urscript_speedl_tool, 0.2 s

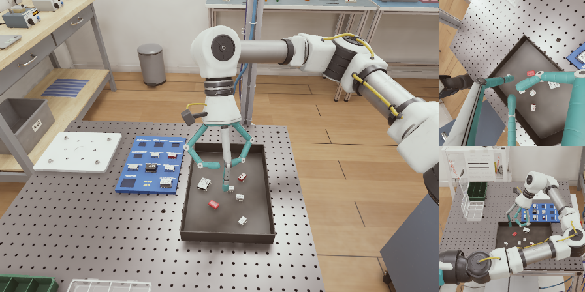R 16 479 393, 7 90 -43, -17 44 88, 8, tips 0 0 200, 13 8 146, -13 8 146. Base. Camera 1482, 0 67 74, 100 -1 0

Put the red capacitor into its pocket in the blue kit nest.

speedl(in_tool([0.010, 0.006, -0.002, -0.04, -0.04, 0.02]), a=5)
rq_move(243)
set_thumb([0.000, 0.000, 0.000])
set_index([0.000, 0.000, 0.000])
set_middle([0.000, 0.000, 0.000])
set_base([0.000, 0.000, 0.00])
